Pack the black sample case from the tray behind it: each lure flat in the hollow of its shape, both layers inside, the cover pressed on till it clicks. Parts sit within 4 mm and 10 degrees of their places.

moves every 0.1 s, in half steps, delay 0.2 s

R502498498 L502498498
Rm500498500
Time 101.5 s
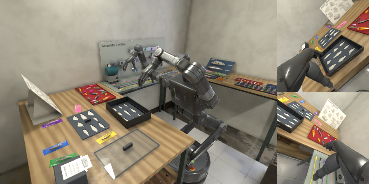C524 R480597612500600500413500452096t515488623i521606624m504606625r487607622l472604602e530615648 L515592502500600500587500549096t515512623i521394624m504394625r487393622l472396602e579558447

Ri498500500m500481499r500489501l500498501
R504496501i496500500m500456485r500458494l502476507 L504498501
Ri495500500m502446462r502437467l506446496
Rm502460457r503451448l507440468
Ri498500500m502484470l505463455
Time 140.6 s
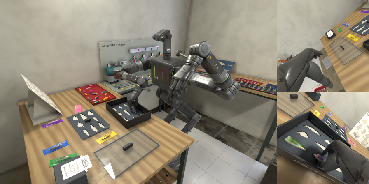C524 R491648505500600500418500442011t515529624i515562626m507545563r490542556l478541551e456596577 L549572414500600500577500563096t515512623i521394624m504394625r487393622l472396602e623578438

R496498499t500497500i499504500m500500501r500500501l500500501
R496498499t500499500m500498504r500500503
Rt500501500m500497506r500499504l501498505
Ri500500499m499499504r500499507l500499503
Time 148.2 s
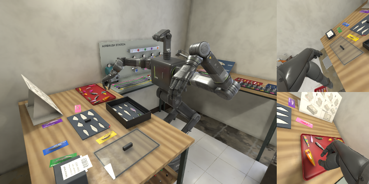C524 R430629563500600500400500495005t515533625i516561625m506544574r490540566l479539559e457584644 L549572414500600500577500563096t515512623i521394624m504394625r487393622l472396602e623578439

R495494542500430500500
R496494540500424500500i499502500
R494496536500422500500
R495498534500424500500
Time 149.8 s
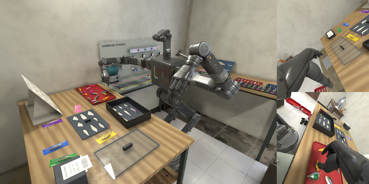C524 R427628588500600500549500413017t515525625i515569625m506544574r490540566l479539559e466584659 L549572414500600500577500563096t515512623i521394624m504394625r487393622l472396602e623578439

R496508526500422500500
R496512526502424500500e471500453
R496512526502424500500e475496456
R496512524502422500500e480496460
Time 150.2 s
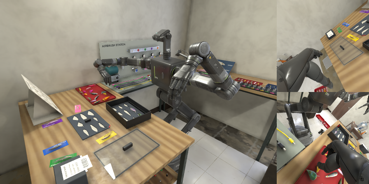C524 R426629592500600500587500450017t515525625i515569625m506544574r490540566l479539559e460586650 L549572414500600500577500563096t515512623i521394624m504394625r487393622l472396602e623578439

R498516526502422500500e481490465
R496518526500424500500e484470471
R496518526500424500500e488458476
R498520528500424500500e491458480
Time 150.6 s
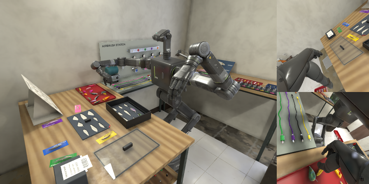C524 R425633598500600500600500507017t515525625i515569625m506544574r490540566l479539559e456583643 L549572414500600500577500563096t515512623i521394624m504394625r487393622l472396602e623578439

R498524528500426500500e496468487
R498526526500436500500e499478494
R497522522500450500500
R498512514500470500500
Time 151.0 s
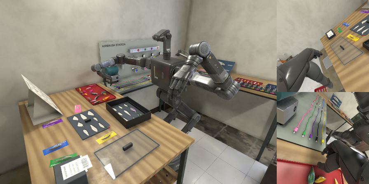C524 R424638603500600500588500548017t515525625i515569625m506544574r490540566l479539559e455576641 L549572414500600500577500563096t515512623i521394624m504394625r487393622l472396602e624578439

hold
hold
hold
B500500505
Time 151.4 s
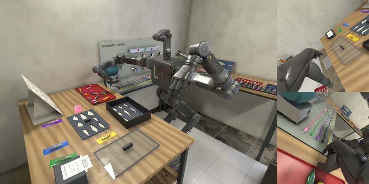C524 R424639604500600500580500559017t515525625i515569625m506544574r490540566l479539559e455576641 L549572414500600500577500563096t515512623i521394624m504394625r487393622l472396602e624577439

B501500519
B501500537
B502501549
B502501550
B501501540
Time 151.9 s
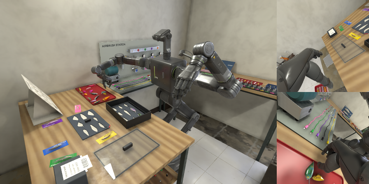C524 R421639590500600500574500567017t515525625i515569625m506544574r490540566l479539559e448576630 L563572413500600500571500570096t515512623i521394624m504394625r487393622l472396602e635577445

B500500522
hold
R499500504
hold
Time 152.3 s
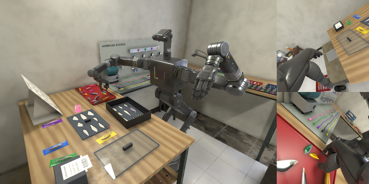C524 R419639578500600500569500572017t515525625i515569625m506544574r490540566l479539559e443576620 L575572413500600500565500576096t515512623i521394624m504394625r487393622l472396602e644577450

hold
hold
hold
hold
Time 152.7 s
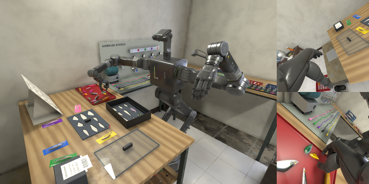C524 R419639579500600500569500572017t515525625i515569625m506544574r490540566l479539559e443576620 L574572413500600500565500576096t515512623i521394624m504394625r487393622l472396602e644577450

hold
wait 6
R495512517500494500500
R491526533500490500500
R492538535500490500500
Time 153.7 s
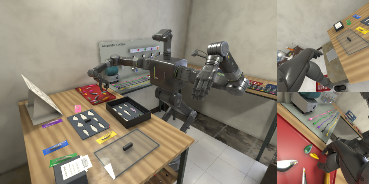C524 R419640579500600500568500573017t515525625i515569625m506544574r490540566l479539559e443576621 L575572413500600500565500576096t515512623i521394624m504394625r487393622l472396602e644577450

R494542525498494500500
R498536514
R497526504t500504500i500498500
R500514500t500506500i500496500
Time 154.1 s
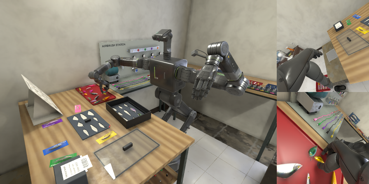C524 R417648585500600500565500576017t515525625i515569625m506544574r490540566l479539559e444579623 L575572413500600500565500576096t515512623i521394624m504394625r487393622l472396602e644577450

R500508500t500506500
Rt500505500i500496500
Rt500501500i500499500
Rt500505498i501495499m500500498r500500498l500500499
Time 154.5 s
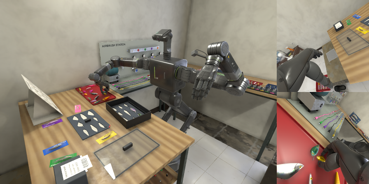C524 R417650584500600500565500576010t515530625i515566625m506543574r490540566l479539559e444580623 L575572413500600500565500576096t515512623i521394624m504394625r487393622l472396602e644577450

Rt500508497i501492498m500500497r500500497l501500497
Rm500500497r500500497
R500490500t501508498i501491498m500500497r500500497l501501497
R500472500t501506499i501493498m500500497r500500497
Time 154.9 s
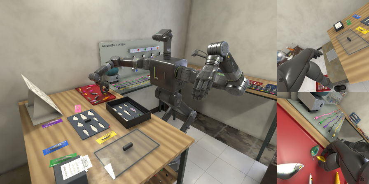C524 R417650585500600500565500576008t515531624i515565625m506544571r490540563l479539556e444580623 L575572413500600500565500576096t515512623i521394624m504394625r487393622l472396602e644577450

R503446492500510500500t500504500i500496499m500500497r500500497l500500498
R511420480500526500500t500504499m500500497r500501498l500501498e502468500
R522414461500546500500l500501499e498464488
R531426444500560500500e498472486
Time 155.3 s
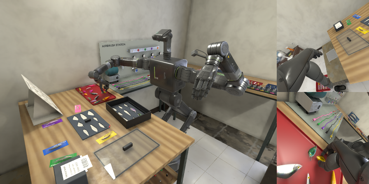C524 R418641583500600500570500571009t515530625i515565625m506544568r490540560l479540554e444577624 L575572413500600500565500576096t515512623i521394624m504394625r487393622l472396602e644577450

R537448433500568500500e497484483
R540466427500572500500t500505499i501495499r499501500e496492485
R538478427500576500500t500506499i501494499r499501499e499494494
R539486429500576500500t500507498i501493498m500501499l500500499
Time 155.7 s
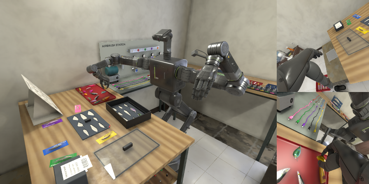C524 R426629568499600500596501528009t515530624i515565625m506544567r490541560l479541554e444573621 L575572413500600500565500576096t515512623i521394624m504394625r487393622l472396602e644577450

R537492433498576500500t500508498i501492498m500501498r500501498
R537496433498578500500m500501498r500501498l500500498
R534500437498578500500m500500498r500501498
R534500439498576500500m500500498r500501498l500501499e508498528
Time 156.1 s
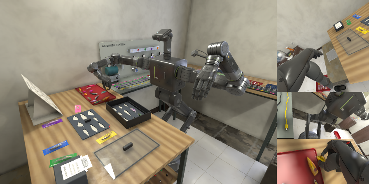C524 R432627556499600501598501482009t515531624i515565625m506545565r490542558l478541553e444573622 L575572413500600500565500576096t515512623i521394624m504394625r487393622l472396602e644577450

R534500439498578500500e509492530
R534500439498578502500
R534500439498578502500
R532502438498578502500
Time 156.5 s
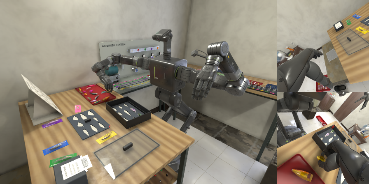C524 R439627543500600501576501435009t515531624i515565625m507545563r490543556l478542551e445572627 L575572413500600500565500576096t515512623i521394624m504394625r487393622l472396602e644578450

R532502438498576502500e503478505
R532504440498576502500
R532502440498572502500
R531504444498568502500
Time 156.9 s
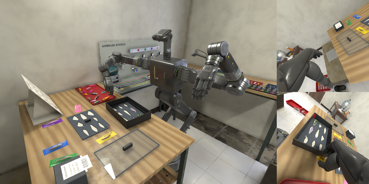C524 R445628531500600502533502406009t515531624i515565625m507545563r490543556l478542551e446568628 L575572413500600500565500576096t515512623i521394624m504394625r487393622l472396602e644577450

R531502446498564502500
R531504446498562500500e492470446
R531504446498560500500e486498435
R531506442498564500500i501493498e484512419 Le500498500
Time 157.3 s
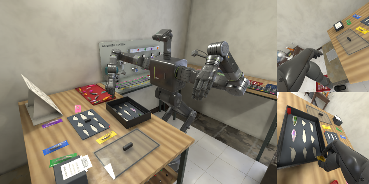C524 R451629520499600501489501401009t515531624i515565625m507545563r490543556l478542551e445561619 L575572413500600500565500576096t515512623i521394624m504394625r487393622l472396602e644578450

R535504433498570500500t500504499i500496499m500500501
R540510423498574500500t501505499i501495499m500500502r500499501l501499501
R542508413498574502500t501506499i501494499
R543512418498566502500t500507498i501492498r500500501
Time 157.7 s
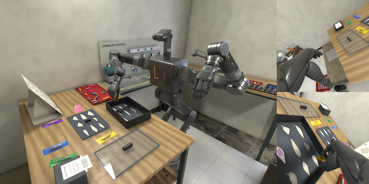C524 R459631504500600501441501419009t515531624i515565625m507545564r490542557l478541552e443562599 L575572413500600500565500576096t515512623i521394624m504394625r487393622l472396602e644577450

R537510431498550500500t500508498m500500499r500501500e529498377
R528508454498534500500r500501499l500501499
R511504480t500505499i501494499
R503500496t500503499i501496499m500500501r500499500l500500501
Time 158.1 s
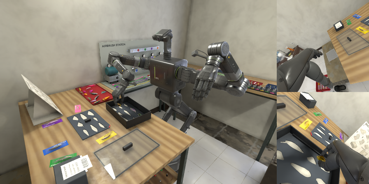C524 R466633492500600500420500440009t515531624i515565625m507545564r490543557l479541552e448562574 L575573412500600500565500576096t515512623i521394624m504394625r487393622l472396602e644577450

Rm500500502r500499502
Rm500499503l501499502
Rr500500502l501499502
hold
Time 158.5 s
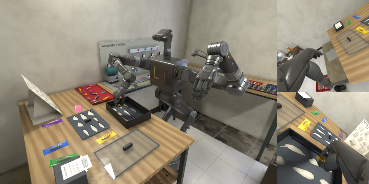C524 R466633491500600500419500442009t515530624i515565625m507544566r490542559l479541553e448563572 L575572413500600500565500576096t515512623i521394624m504394625r487393622l472396602e644577450

hold
R499498504
hold
hold
hold
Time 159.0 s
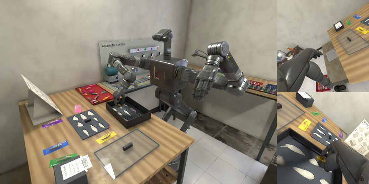C524 R466633491500600500419500442009t515530624i515565625m507543567r490542560l479540554e448563573 L575572413500600500565500576096t515512623i521394624m504394625r487393622l472396602e644577450

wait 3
R502522502500502500500
R502546502
R502562502
R498556502500502500500
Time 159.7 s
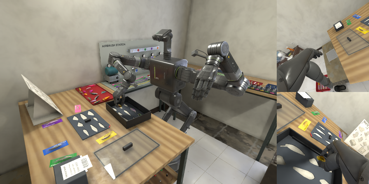C524 R466636491500600500418500442009t515530624i515565625m507543567r490542560l479540554e448565571 L575572413500600500565500576096t515512623i521394624m504394625r487393622l472396602e644577450

R500546502
R500530502t500503499i500497499m500500501e501512492
R499516504t500501500i500499500
R500506502t500499500i500501500m500500499
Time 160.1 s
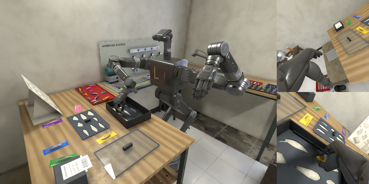C524 R466647491500600500418500443009t515530624i515565625m507543567r490542560l479540554e448571569 L575572413500600500565500576096t515512623i521394624m504394625r487393622l472396602e644577450

R500502502t500499500i500501500m500500499
Rt500498500i500502500
hold
Rt500497500i500501500m500500502r500500502l500500502
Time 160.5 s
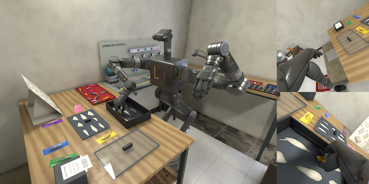C524 R466648491500600500418500443012t515529624i515567625m507543566r490542560l479540554e448571569 L575572413500600500565500576096t515512623i521394624m504394625r487393622l472396602e644577450

Rm500500505r500498503l500499503
R500486502m500500506r500499504l500498503
R499464504m500500502r500499503l500499503
R488442514500494500500m500500502
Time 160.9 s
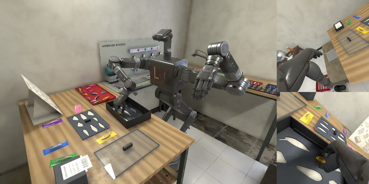C524 R466648491500600500418500443015t515526624i515568625m507543570r490541562l479540557e448571569 L575572413500600500565500576096t515512623i521394624m504394625r487393622l472396602e644577450

R466428535500484500500m499500502r500500502
R445434556500470500500t500501500i500499500e475460607
R430452570500454500500t500506499i500495499m500501500r499500500l501500499e474472638
R425472575500440498500t500501500i500499500m500501501r500500501l500500501e481494649
